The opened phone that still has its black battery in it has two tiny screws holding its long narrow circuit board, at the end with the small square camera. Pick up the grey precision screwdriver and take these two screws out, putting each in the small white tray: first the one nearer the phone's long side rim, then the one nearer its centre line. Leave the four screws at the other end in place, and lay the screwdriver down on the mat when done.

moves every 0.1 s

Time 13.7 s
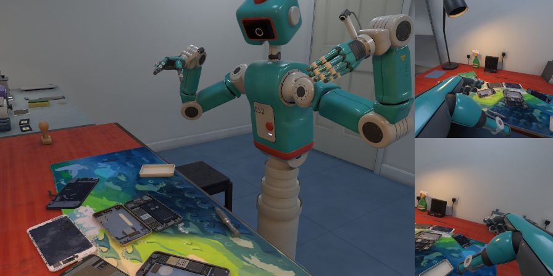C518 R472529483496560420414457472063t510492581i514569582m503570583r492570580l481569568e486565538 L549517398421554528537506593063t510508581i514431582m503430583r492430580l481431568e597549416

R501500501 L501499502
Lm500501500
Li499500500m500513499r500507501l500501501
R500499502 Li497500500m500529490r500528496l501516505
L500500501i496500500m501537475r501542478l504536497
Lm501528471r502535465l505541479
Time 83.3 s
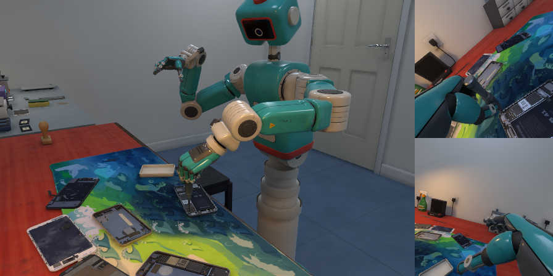C518 R472529484496560420414457472063t510492581i514569582m503570583r492570580l481569568e485564539 L490570393481594528590505544005t511481582i511461583m504470543r494472537l486473535e563538409

L501501502500481500500
L501501501500481500500
L501500501500480500500
L502500502499480500500
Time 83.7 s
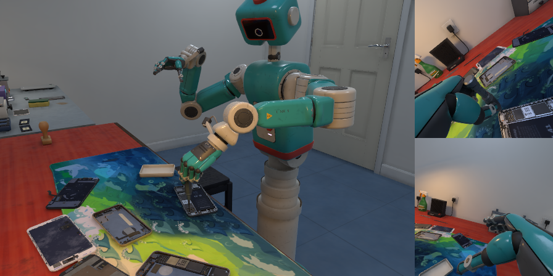C518 R472529484496560420414457472063t510492581i514569582m503570583r492570580l481569568e485564539 L490570393474594522574505567005t511481582i511461583m504470543r494472537l486473535e565537409

L502501502499480500500
L501501502500480500500
L501501502500481500500
L501501502500481500500
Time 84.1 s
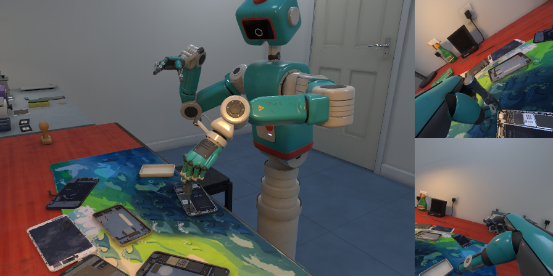C518 R472529484496560420414457472063t510492581i514569582m503570583r492570580l481569568e485564539 L490570393469594513553506585005t511481582i511461583m504470543r494472537l486473535e565536409

L501501502500480500500
L501501501500480500500e487497502
L501501502500480500500
L501500501500480500500
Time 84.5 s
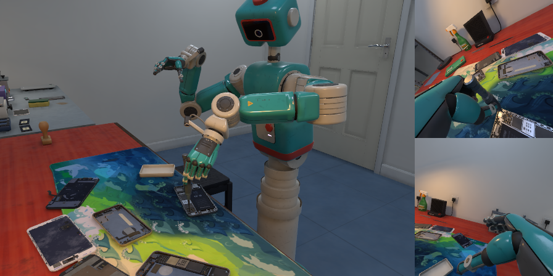C518 R472529484496560420414457472063t510492581i514569582m503570583r492570580l481569568e485565538 L490570393467594504527505596005t511481582i511461583m504470543r494472537l486473535e561535409

L501500501500480500500
L501501502500481500500
L501501502500481500500
L501501502500480500500
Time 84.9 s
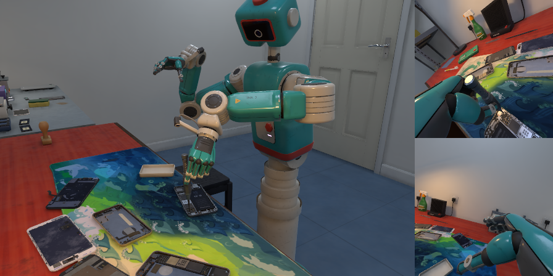C518 R472529484496560420414457472063t510492581i514569582m503570583r492570580l481569568e485564538 L490570393467594495500505600005t511481582i511461583m504470543r494472537l486473535e555535411

L501501501500480500500
L501501501500480500500
L501501501500480500500
L501501502500480500500
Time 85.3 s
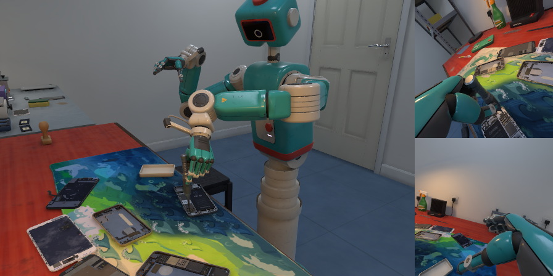C518 R472529484496560420414457472063t510492581i514569582m503570583r492570580l481569568e485564538 L490570393469594486471505596005t511481582i511461583m504470543r494472537l486473535e548535413

L501501502500481500500e479498511
L501501501500481500500
L501500501500480500500
L501501501500480500500
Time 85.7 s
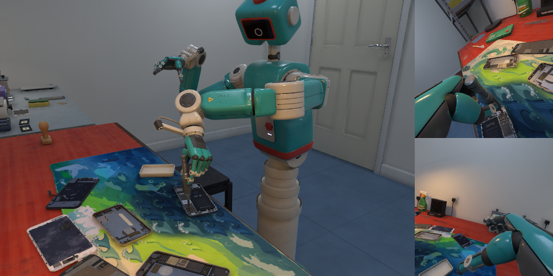C518 R472529484496560420414457472063t510492581i514569582m503570583r492570580l481569568e486564539 L489570393475594478446505584005t511481582i511461583m504470543r494472537l486473535e541535418

L501501501500481500500
L501501501500481500500
L501500501500480500500
L501501501500480500500t499491498
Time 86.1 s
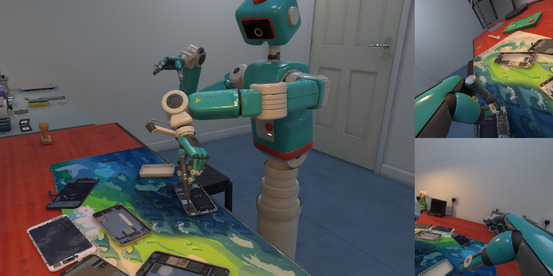C518 R472529484496560420414457472063t510492581i514569582m503570583r492570580l481569568e485564539 L489570393482594471424505565005t511481582i511461583m504470543r494472537l486473535e534536424

L502501501500482500500
L503500502500489500500
hold
L504501501500499500500
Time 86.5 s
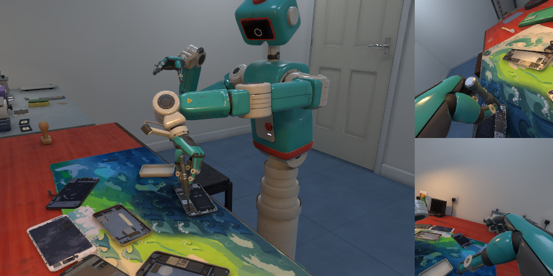C518 R472529484496560420414457472063t510492581i514569582m503570583r492570580l481569568e485564539 L489570393487594469414506552005t509481582i511461583m504470543r494472537l486473535e528537430

hold
hold
L503498501
L503497501500502500500
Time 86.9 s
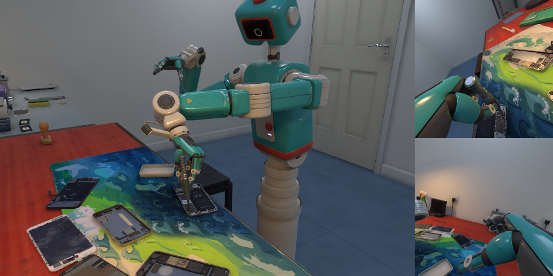C518 R472529484496560420414457472063t510492581i514569582m503570583r492570580l481569568e485564539 L489570393487594468414506551006t509481582i511461583m504470543r494472537l486473535e527537431

L504497501500511500500t502490497
L505497500500520500500
L505498500500526500500
L504499501500531500500
